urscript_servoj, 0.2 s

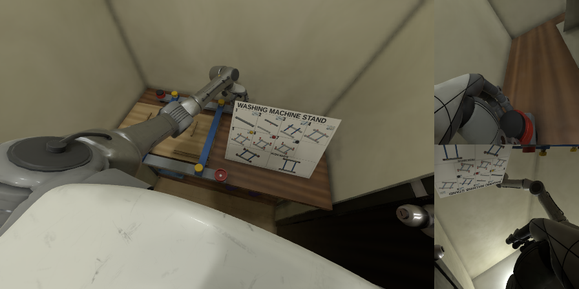R joints -58 13 -19 94 -10 101 -120, 80 -291 192, 44 -35 82, 52 85 9, 104, tips 9 -10 133, 25 112 135, 7 113 135, -11 113 131. L joints 48 18 -20 54 56 -64 -41, 785 164 76, 1 -2 -100, -58 81 -3, 40, tips 14 -21 135, 26 -77 135, 7 -76 135, -11 -47 60. Torso joints 855. Base. Camera 116 26 719, 49 20 -85, 38 -93 0
servoj([-1.0204, 0.2192, -0.3232, 1.6332, -0.1793, 1.7590, -2.0986]) # right
rq_move(0) # right
set_thumb([0.009, -0.010, 0.133]) # right
set_index([0.025, 0.112, 0.135]) # right
set_middle([0.007, 0.113, 0.135]) # right
set_ring([-0.011, 0.113, 0.131]) # right
servoj([0.8381, 0.3094, -0.3539, 0.9443, 0.9836, -1.1182, -0.7132]) # left
rq_move(157) # left
set_thumb([0.014, -0.021, 0.135]) # left
set_index([0.026, -0.077, 0.135]) # left
set_middle([0.007, -0.076, 0.135]) # left
set_ring([-0.011, -0.047, 0.060]) # left
set_torso([0.855])
set_base([0.000, 0.000, 0.0000])

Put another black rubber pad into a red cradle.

servoj([-1.0206, 0.2192, -0.3232, 1.6341, -0.1793, 1.7582, -2.0984]) # right
servoj([0.8397, 0.3097, -0.3551, 0.9475, 0.9805, -1.1234, -0.7073]) # left
set_thumb([0.014, -0.022, 0.134]) # left
set_index([0.026, -0.078, 0.135]) # left
set_middle([0.007, -0.077, 0.135]) # left
set_ring([-0.011, -0.046, 0.060]) # left
set_base([0.000, 0.000, -0.0001])
